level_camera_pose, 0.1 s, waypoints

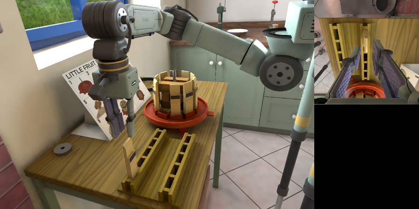R -101 290 453, 0 100 0, -93 0 36, 23. Base. Camera 1259, -3 46 89, 100 7 0
R475573363500600500407500536023 B500500500

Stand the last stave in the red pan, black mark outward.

R475577363500600500407500536023
